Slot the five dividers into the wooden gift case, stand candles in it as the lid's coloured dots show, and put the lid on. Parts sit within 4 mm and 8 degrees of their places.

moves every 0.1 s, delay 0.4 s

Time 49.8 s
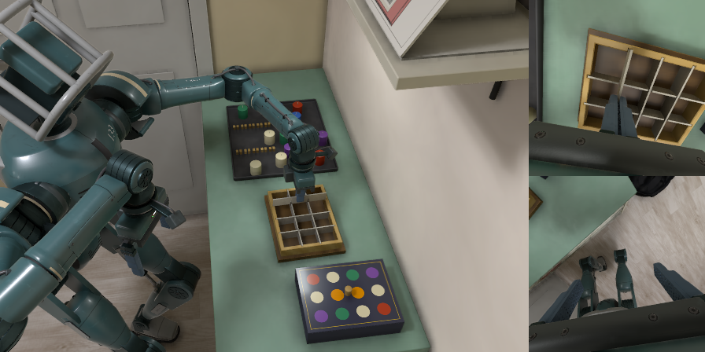C545 R445692396500600500472500404110e405650333 L523744475500600500518500402002e479691536

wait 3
L500498500
L500497500
L500499500
L500502500
L500503500
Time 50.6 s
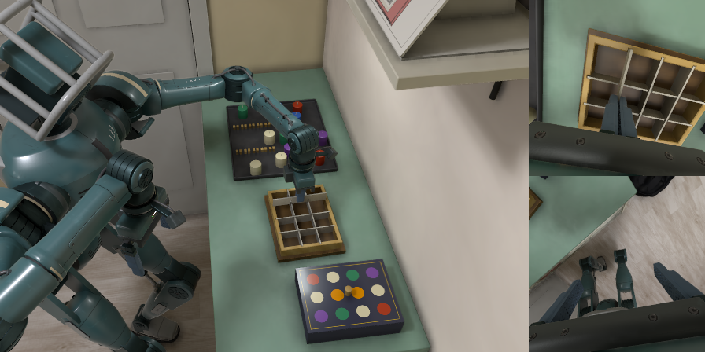C545 R445692396500600500472500404110e405650333 L523744475500600500518500402002e479691536

L500503500
hold
hold
hold
L501500500
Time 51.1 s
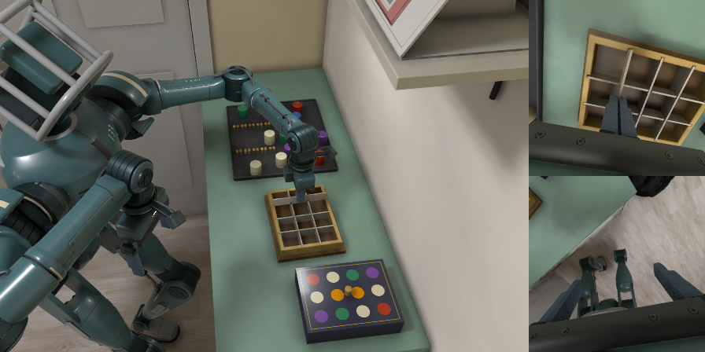C545 R445692396500600500472500404110e405650333 L523744475500600500518500402002e479691536

L501499500500501499500
L501500500
L500502500
L500503500
L500503500
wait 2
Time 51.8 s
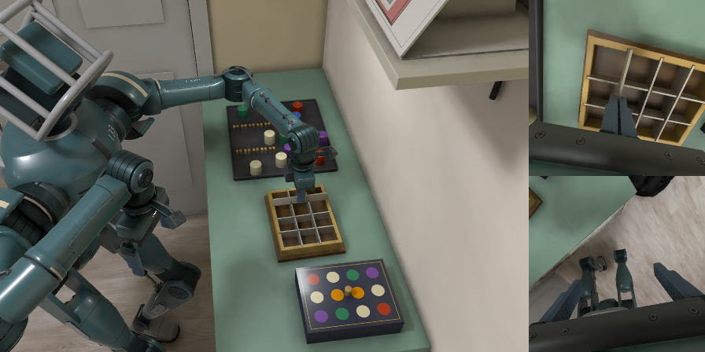C545 R445692396500600500472500404110e405650333 L523744475500600500517500401002e479691536

hold
L500503500
L500507500
L500511500
L500513500
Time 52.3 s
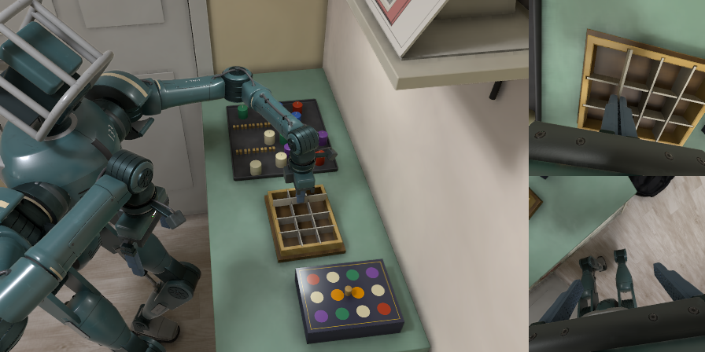C545 R445692396500600500472500404110e405650333 L523745475500600500517500401002e479692536

L500512500
L500510500
L500508500
L500507501
L500508501
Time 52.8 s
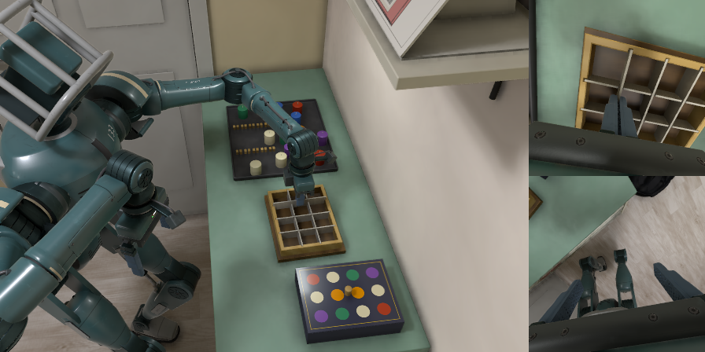C545 R445692396500600500472500404110e405650333 L523748475500600500517500401002e479693536

hold
hold
L500506501
L500504501501500501512
hold
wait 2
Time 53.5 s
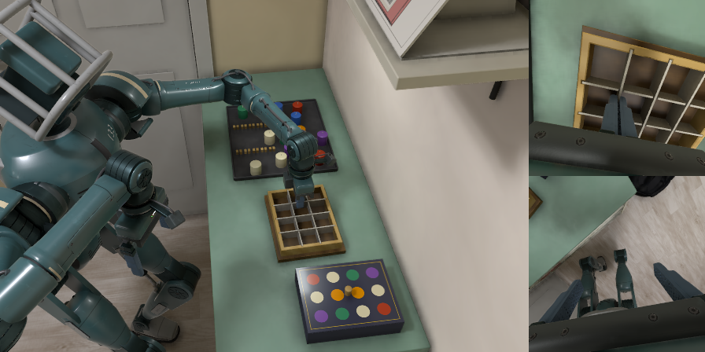C545 R445692396500600500472500404110e405650333 L523750475501600500517499401002e479694536

L500497499
L501489499
L500479501
L499477508
L499481518500499500533
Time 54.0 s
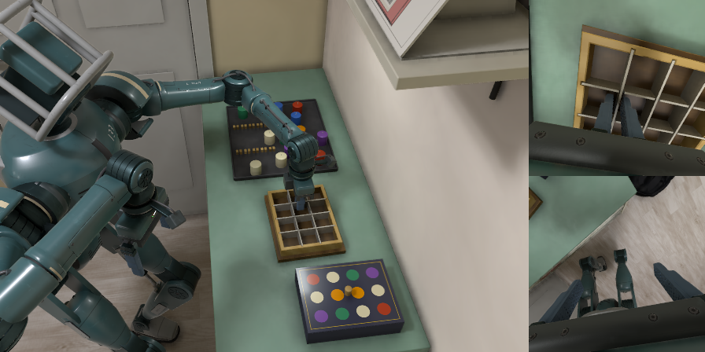C545 R445692396500600500472500404110e405650333 L523751475500600500517500401014e479694536

L498487534500498500500
L496492548500498500500e480493538
L495496555500497500500e476493540
L496499555e475496536
L496501555500498500500e474496533
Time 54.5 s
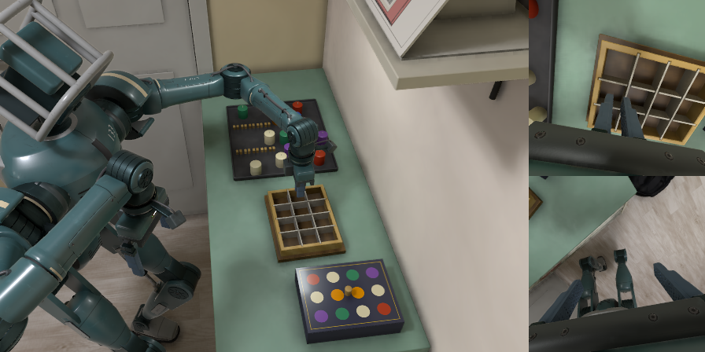C545 R445692396500600500472500404110e405650333 L522741481500600500518500402018e478691539

L495501555500497500500
L495501555500497500500
L496503552501498501500
L497505539501498501500
L498506523
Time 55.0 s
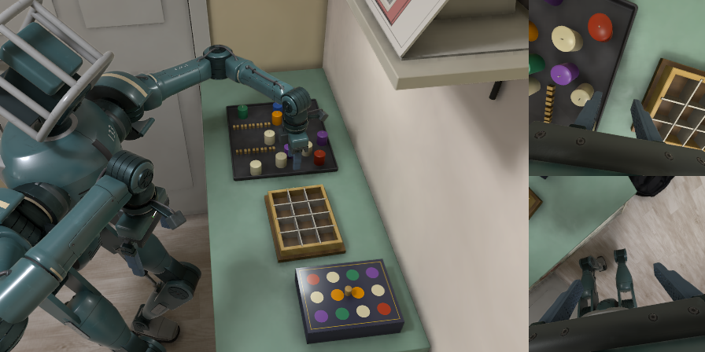C545 R445692396500600500472500404110e405650333 L519740514501600500523500403047e461688563

L499504511
hold
hold
hold
hold
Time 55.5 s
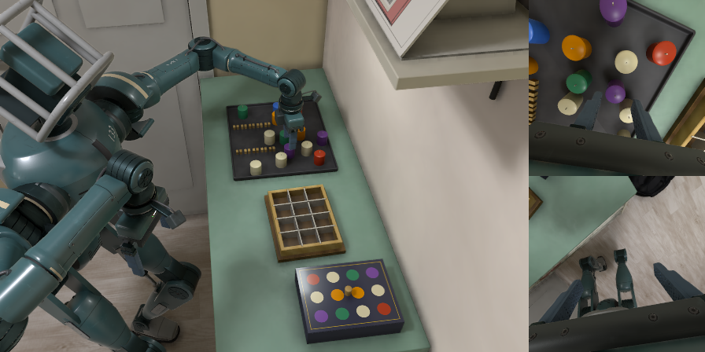C545 R445692396500600500472500404110e405650333 L517742532500600500526500403047e453687570

L500506499
L500511499
L500513499
L500512500
L500510500
L500507500500500500483
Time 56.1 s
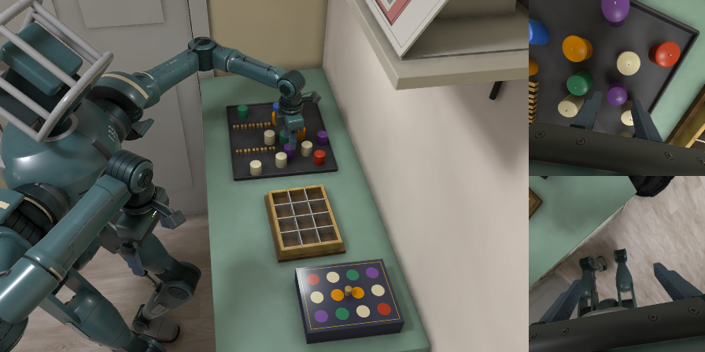C545 R445692396500600500472500404110e405650333 L517744532500600500526500403047e452688570

hold
hold
hold
L500498500500500500494
L500491500
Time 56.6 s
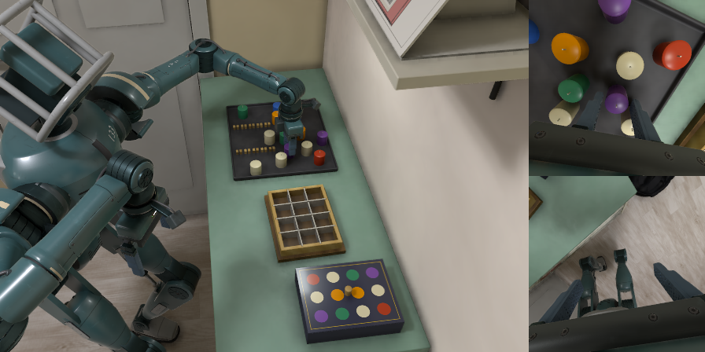C545 R445692396500600500472500404110e405650333 L517749532500600500526500403034e453689569

L500482500
L500475500
L500470498
L502473491
L505481482500501500500
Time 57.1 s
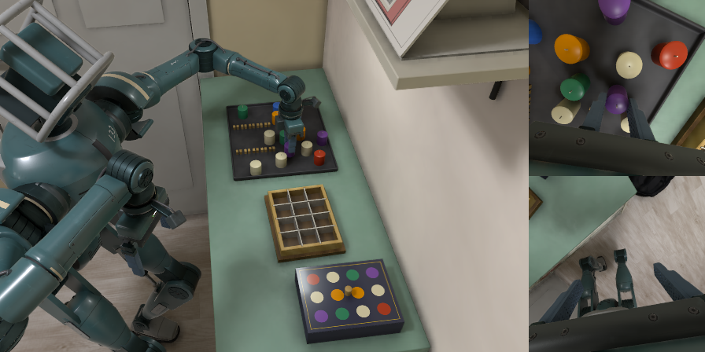C545 R445692396500600500472500404110e405650333 L517745532500600500526500403033e452688570

L510488465500502500500e521496483
L513493449500503500500
L514497443500503500500
L514500443500503500500
L514500443499504499500
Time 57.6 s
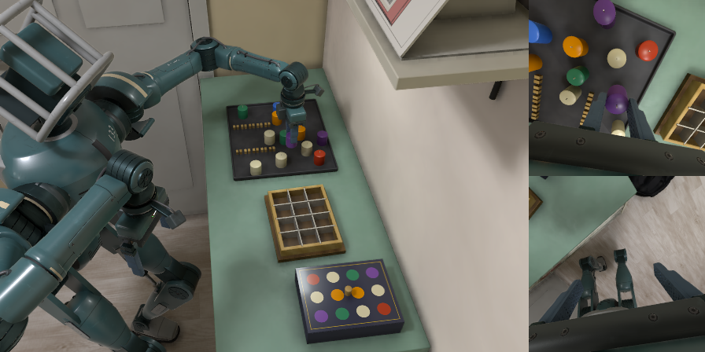C545 R445692396500600500472500404110e405650333 L519733523500600500524500403033e458686565

L514500442499504499500
L514500443500503500500e525498453
L514500444500503500500e521495452
L514500444500503499500
L514501444500503499500
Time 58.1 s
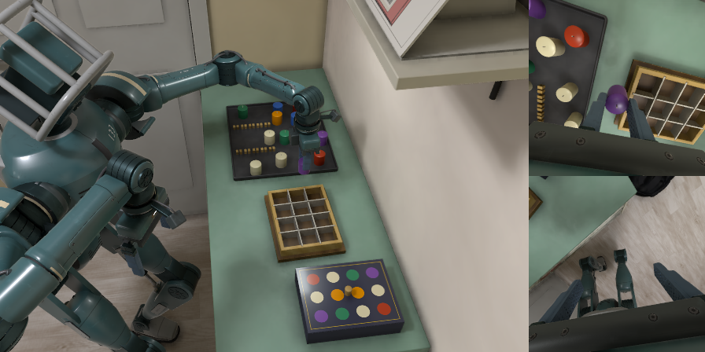C545 R445692396500600500472500404110e405650333 L527732495500600500518500402033e473687549

L514502444499504500500
L513503446499503500500
L510504460500502499500
L507505476
L504503490
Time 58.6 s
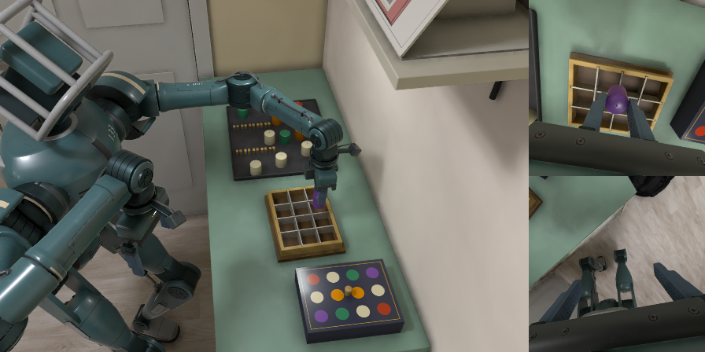C545 R445692396500600500472500404110e405650333 L536732463500600501513501401033e484685521

hold
hold
L500500501500501500500
hold
hold
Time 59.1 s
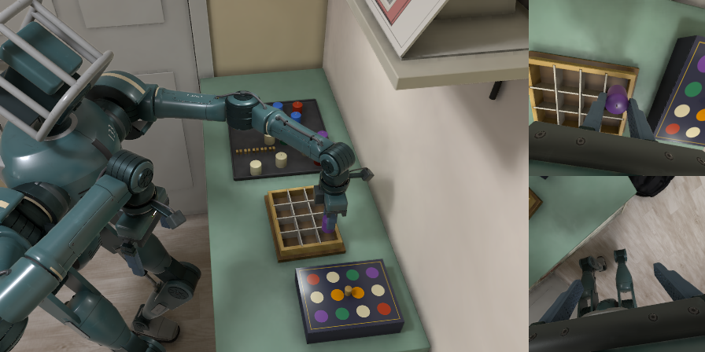C545 R445692396500600500472500404110e405650333 L540734448500600500510500400033e486685499

L500506500
L500513500
L500520500
L500523500
L500520500
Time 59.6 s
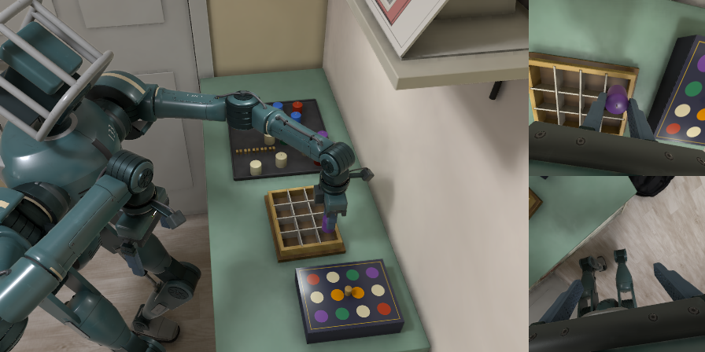C545 R445692396500600500472500404110e405650333 L540734448500600500509500400033e486685499

L500515500
L500509500
L500504500500500500510
hold
L500501500
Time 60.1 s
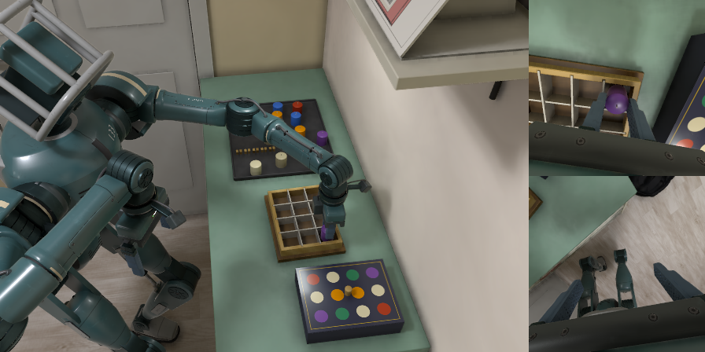C545 R445692396500600500472500404110e405650333 L540745448500600500509500400033e485691499

hold
L500498500
L500490500
L499482501e501489504
L495483507e502489514
L489488516500500500503
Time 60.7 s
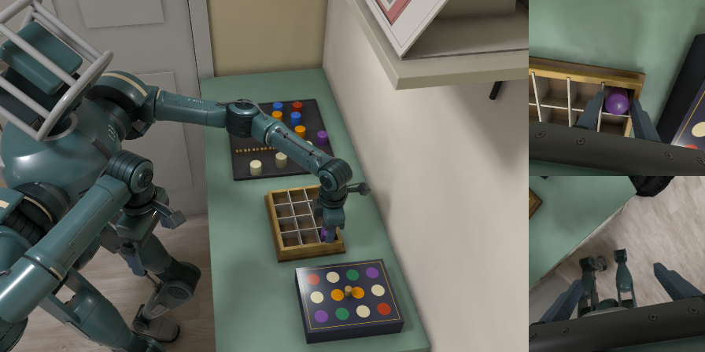C545 R445692396500600500472500404110e405650333 L540746448500600500509500400043e485692499

L479494530
L470496542
L465498549
L462499552
L462500553e477500562
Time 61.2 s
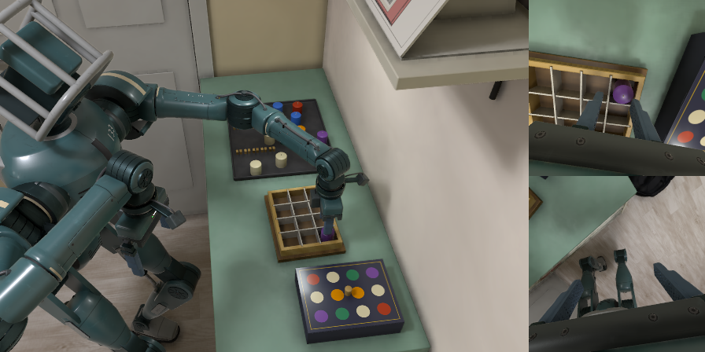C545 R445692396500600500472500404110e405650333 L536739453500600500509500400046e486689512

L462500552e473497557
L462500553e467495556
L462501553
L463502553
L463504552
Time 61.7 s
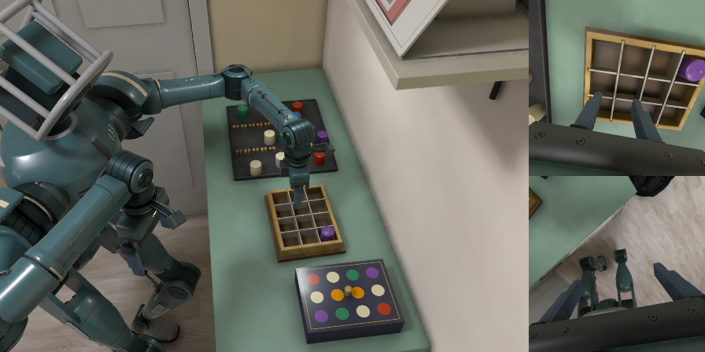C545 R445692396500600500472500404110e405650333 L516738480501600500509500400046e474689546

L471506541
L482509526
L491507513
hold
hold
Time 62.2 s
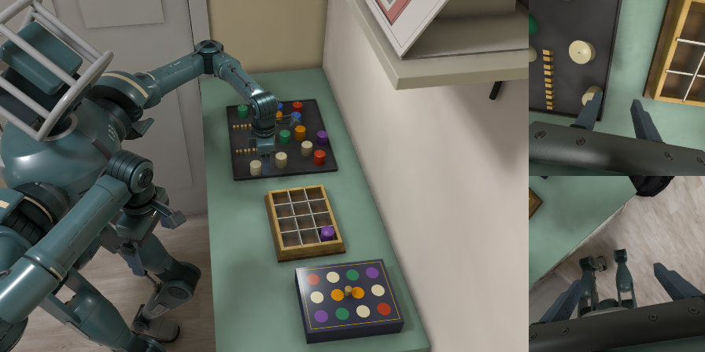C545 R445692396500600500472500404110e405650333 L494740508501600500509500400046e450687571

hold
L500506500
L499511500
L499512500
L500512500
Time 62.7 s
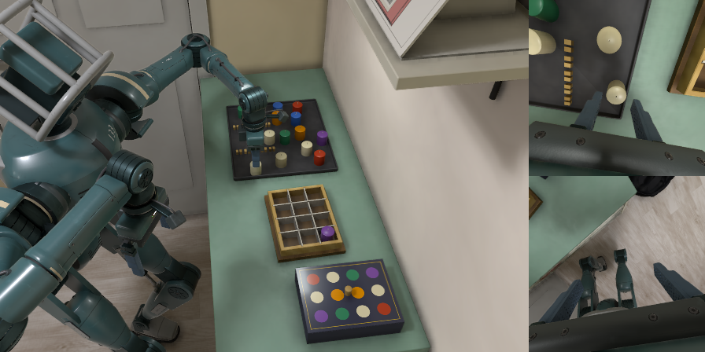C545 R445692396500600500472500404110e405650333 L491742513500600500509500400046e447686573

L500510501
L500506500500500500483
L500503500
hold
hold
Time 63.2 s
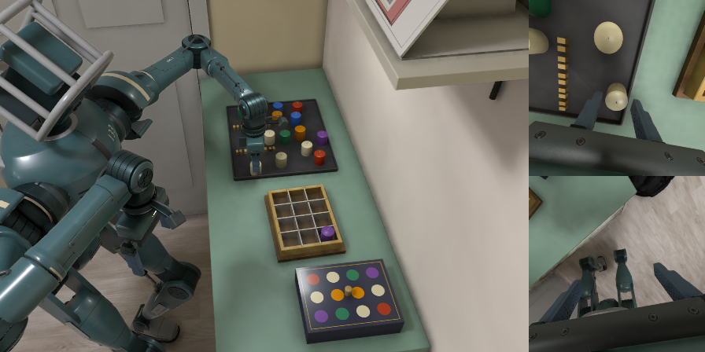C545 R445692396500600500472500404110e405650333 L491748513500600500509500400046e447688573

L500499500
L500491500500500500494
L500482500
L500474500
L501470499
L504474492
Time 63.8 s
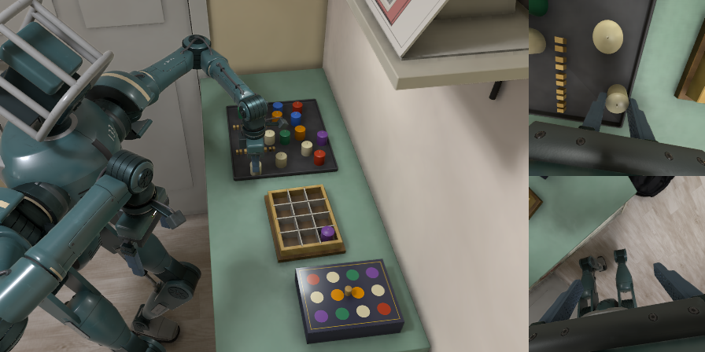C545 R445692396500600500472500404110e405650333 L491749513500600500509500400033e447688573

L509481482
L518487466
L526493452e545501462
L529497446
L528500445
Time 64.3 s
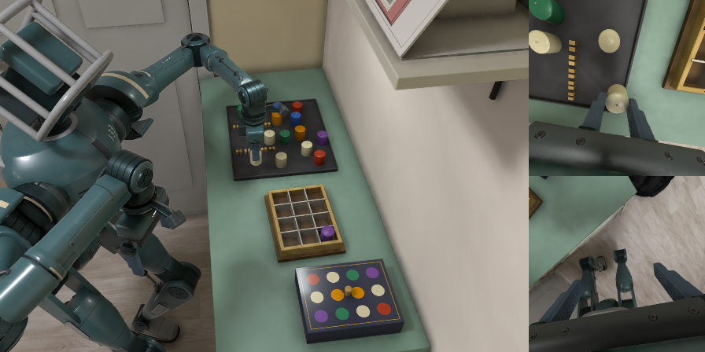C545 R445692396500600500472500404110e405650333 L491736512500600500509500400033e448686572

L528501446
L529501446499500499500
L529501446
L529501447e520496445
L529502446
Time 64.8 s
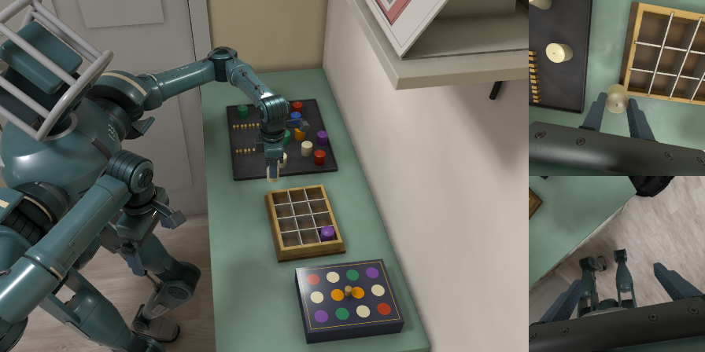C545 R445692396500600500472500404110e405650333 L505732487499600501509501400033e471687552

L527503449
L520505462
L513506478
L507504491
L502502498
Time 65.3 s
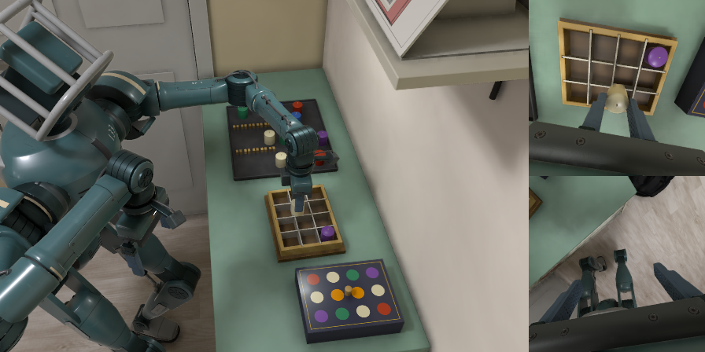C545 R445692396500600500472500404110e405650333 L523732454499600500509500400033e485686514

hold
hold
L500506501
L500513501
L500520501
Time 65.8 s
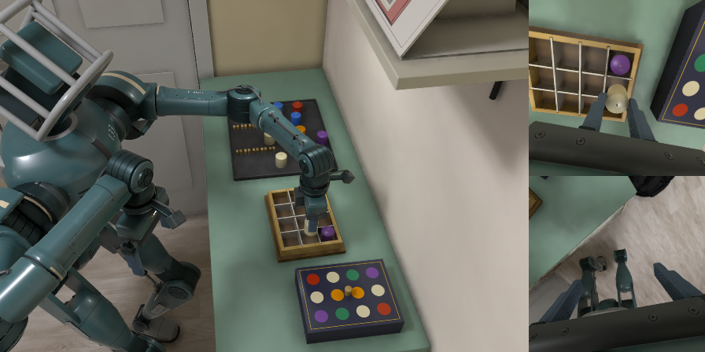C545 R445692396500600500472500404110e405650333 L528734445500600500509500400033e486687507

L500523500
L499521500
L500515500
L500509500
L500504500500500500510
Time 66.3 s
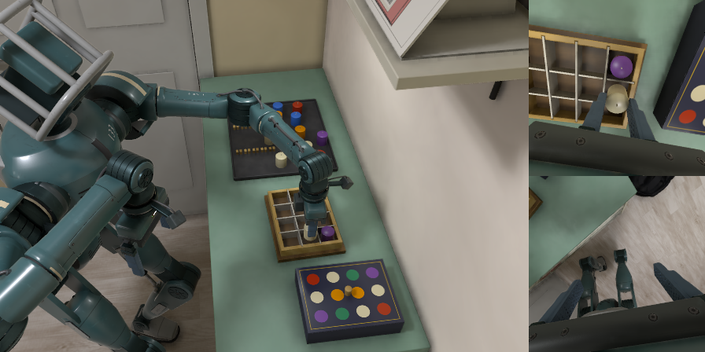C545 R445692396500600500472500404110e405650333 L528740446500600500509500400033e486689507

hold
hold
hold
L500498500
L500490500
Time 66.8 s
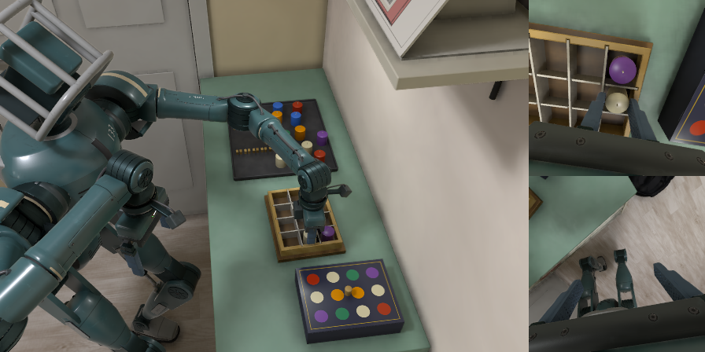C545 R445692396500600500472500404110e405650333 L528746446500600500509500400043e485693507

L500482501e501489502
L502483509e501489508
L504489520500500500503e500494517
L507494539e498496533
L509496555
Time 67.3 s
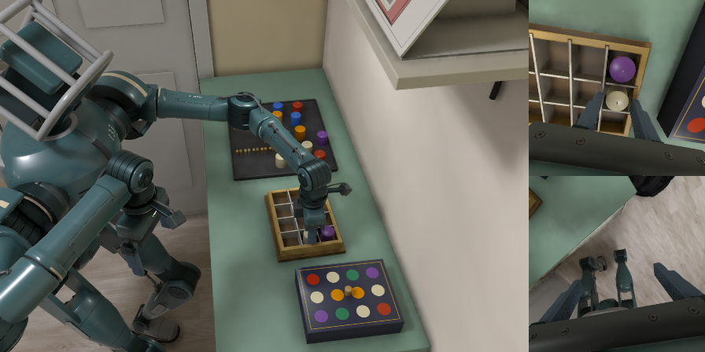C545 R445692396500600500472500404110e405650333 L528742446500600500509500400043e486691508

L510498562
L511499563
L511500562
L511500563
L510500561e486496532
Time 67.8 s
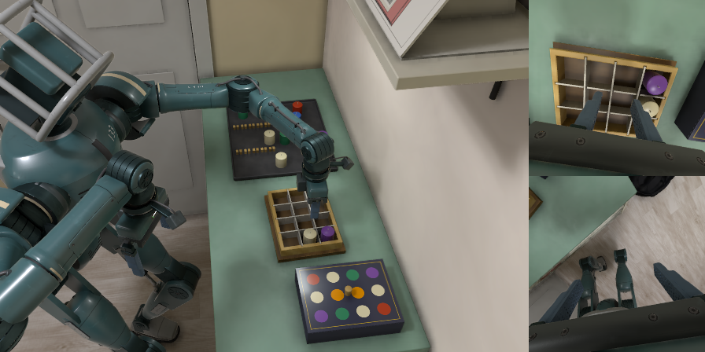C545 R445692396500600500472500404110e405650333 L532738469500600500509499400046e483689526

L510501561e486496528
L510503563e487497525
L510505560501500500500
L507507545
L504508526
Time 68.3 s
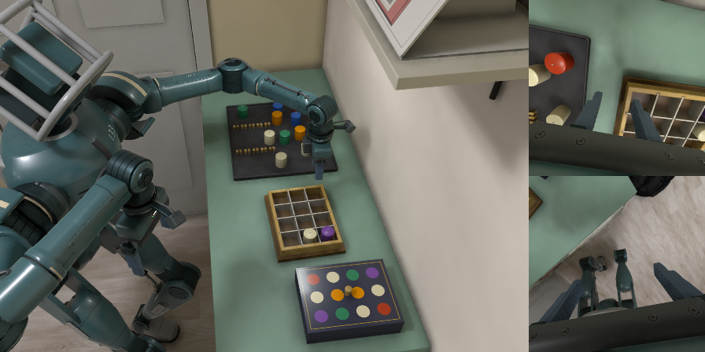C545 R445692396500600500472500404110e405650333 L537738504500600499509499400046e475688546

L502506512
hold
hold
hold
hold
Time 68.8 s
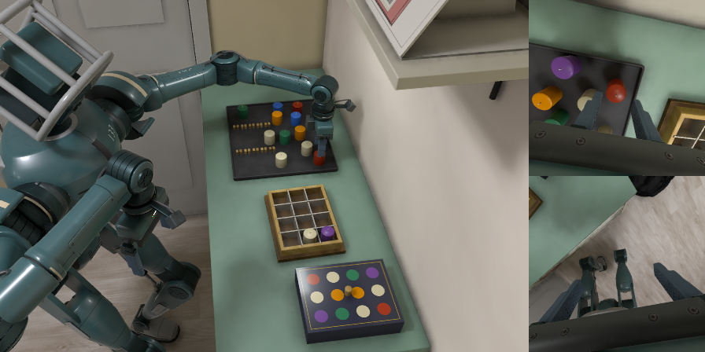C545 R445692396500600500472500404110e405650333 L540742525500600500509500400046e470689553

hold
L500500499
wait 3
L501505499
L501511499
L501513500
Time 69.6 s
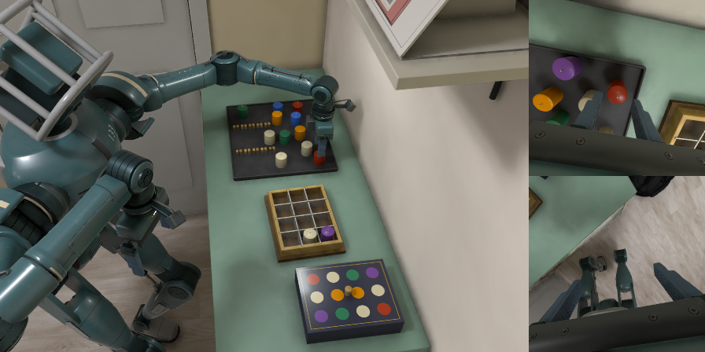C545 R445692396500600500472500404110e405650333 L540742524500600500509500400046e470689553

L501512501
L500509500
L500506500500500500483
L500503500
hold
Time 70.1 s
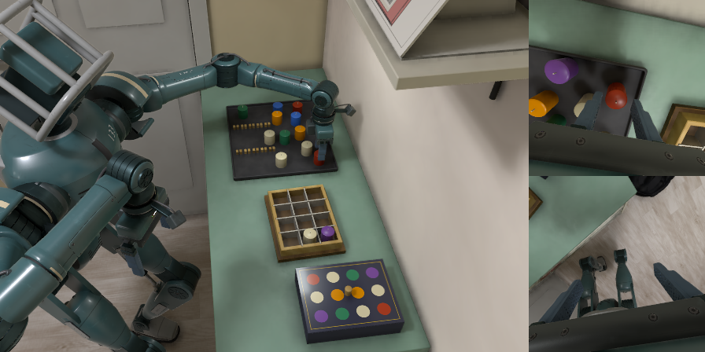C545 R445692396500600500472500404110e405650333 L540747524500600500509500400046e470691552

hold
L500499500
L500492500500500500494
L500482500
L500473500
L500470499
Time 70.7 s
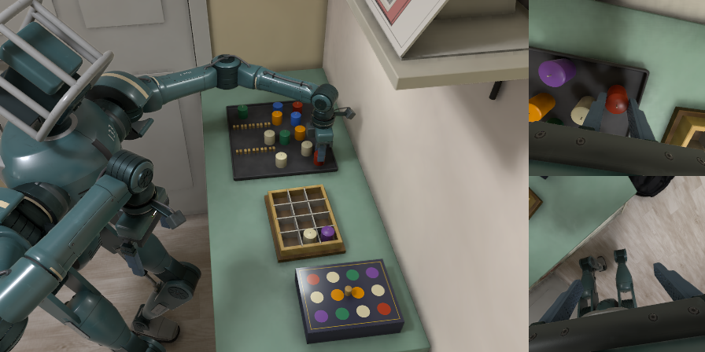C545 R445692396500600500472500404110e405650333 L540749524500600500509500400033e470691552

L497474491
L494480479
L488487460e507494491
L483493444e509497486
L480497437e512498481
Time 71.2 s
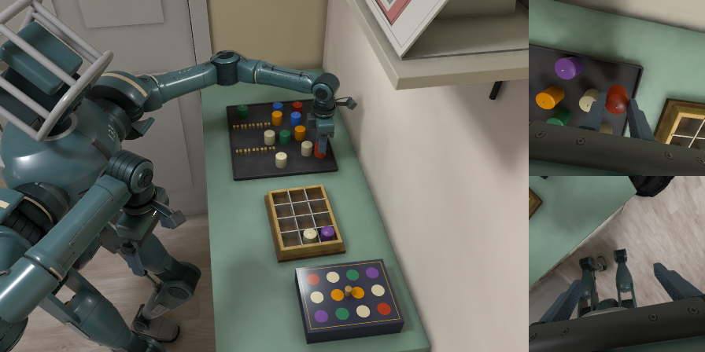C545 R445692396500600500472500404110e405650333 L540737523500600500509500400033e471687552

L480500436
L480500436
L480500436
L480500436
L480500437e513501459
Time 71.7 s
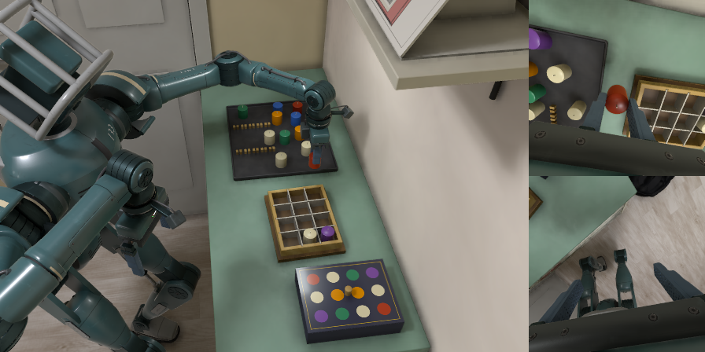C545 R445692396500600500472500404110e405650333 L533732500500600501509501400033e475686546

L480501436499500500500e511500456
L481503439e508500456
L485505455e505500465
L491505473
L496503488
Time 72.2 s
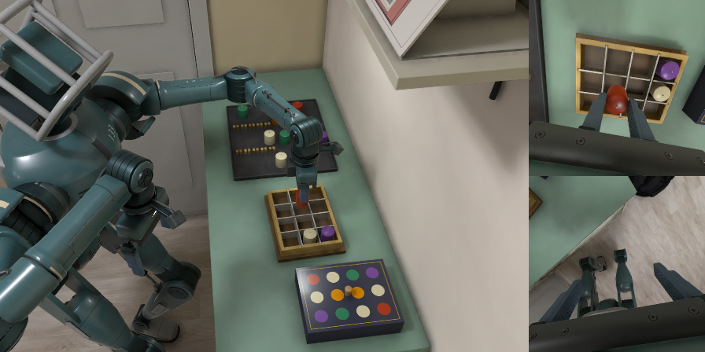C545 R445692396500600500472500404110e405649333 L522731461500600501509501400033e484687522

hold
hold
hold
hold
hold
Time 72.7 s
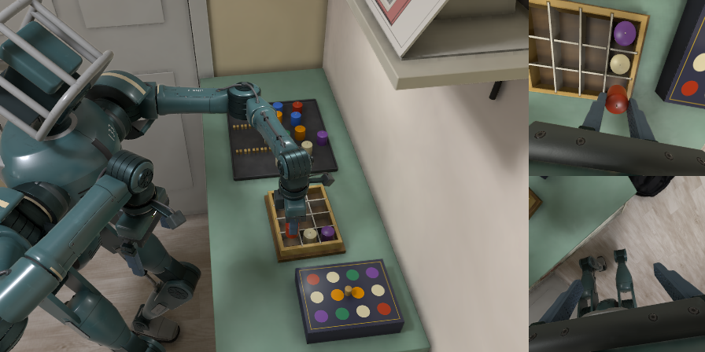C545 R445692396500600500472500404110e405650333 L516734443500600500509500400033e486687511

L501500501
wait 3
L499506501
L499513501
L499520501
L500523500
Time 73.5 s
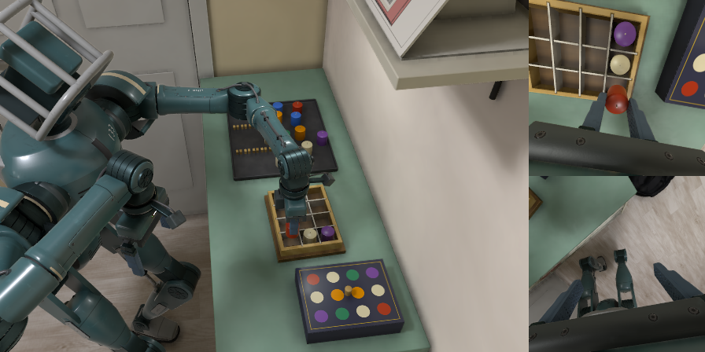C545 R445692396500600500472500404110e405650333 L517734444500600500509500400033e486687511

L500521500
L500515500
L500509500
L500504500500499500510
L500501500
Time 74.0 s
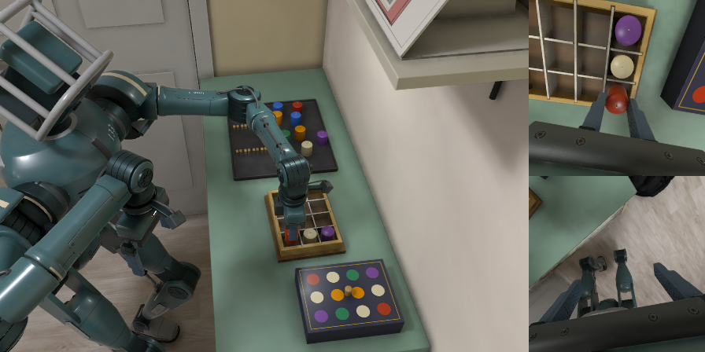C545 R445692396500600500472500404110e405650333 L516743444500600500509500400033e485692512

hold
hold
L500499500
L500490500
L500481501
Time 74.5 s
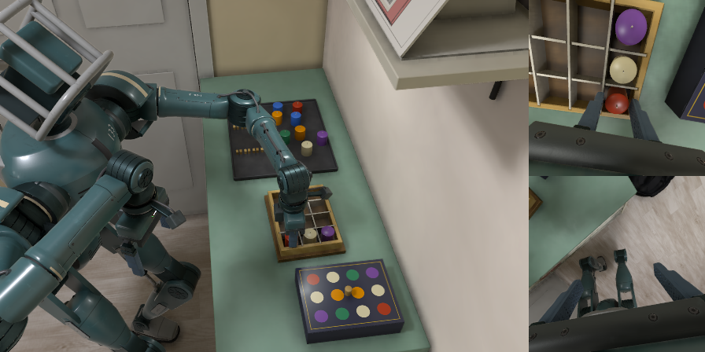C545 R445692396500600500472500404110e405650333 L516746444500600500510500400043e485694512

L500483509
L500489520500500500503
L500494538e496494535
L500496553
L500498560
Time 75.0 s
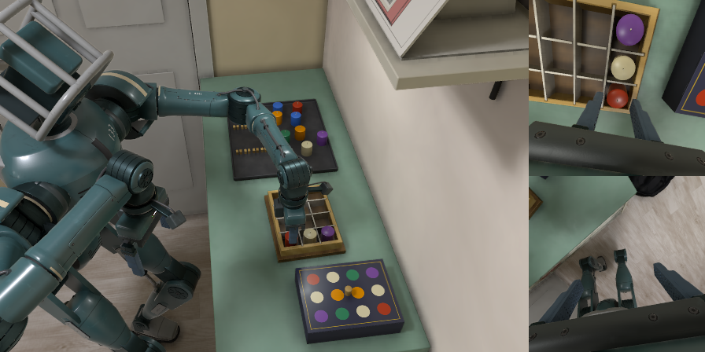C545 R445692396500600500472500404110e405650333 L516740445500600500510500400043e485691514

L499500562
L499501561
L500500561
L500499561e474495541
L500500562e472493538
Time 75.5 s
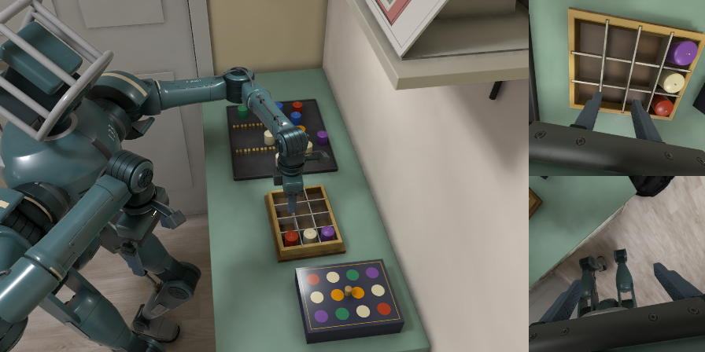C545 R445692396500600500472500404110e405650333 L516738470501600500510500400046e481690533

L500500560
L499500561
L499500561
L500501561
L500503562
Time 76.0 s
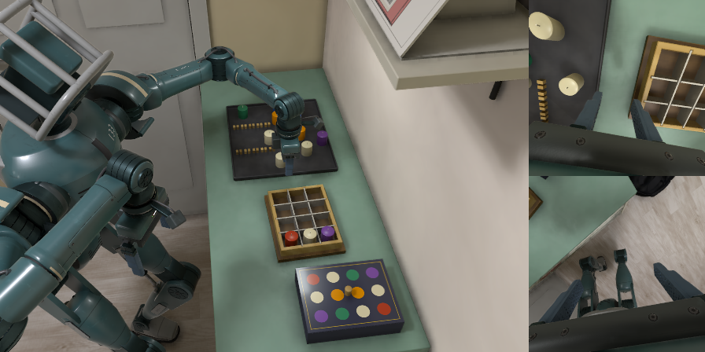C545 R445692396500600500472500404110e405650333 L515738504500600500510500400046e466688558

L500504559501501500500
L499507544
L499508526
L500506511
L500502503
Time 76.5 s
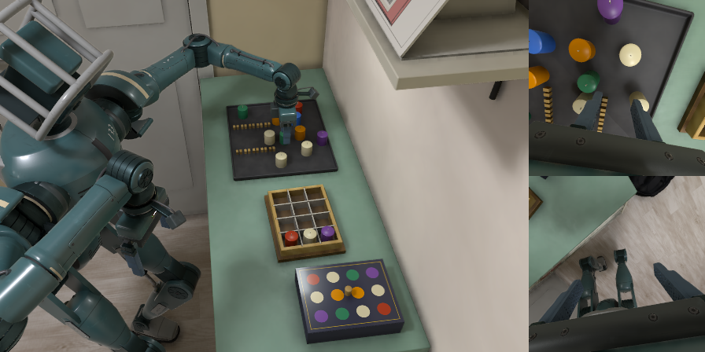C545 R445692396500600500472500404110e405650333 L513740541500600500509500400046e446686574

hold
hold
hold
hold
L501500499
hold
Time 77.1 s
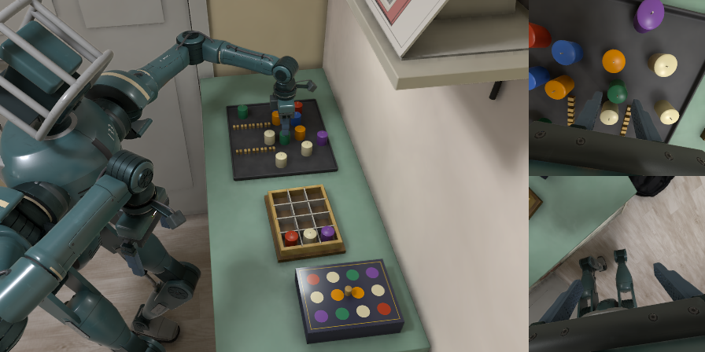C545 R445692396500600500472500404110e405649333 L513742548500600500509500400046e443685575

L500500499
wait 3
L500505501
L501511501
L501513501
L500512500
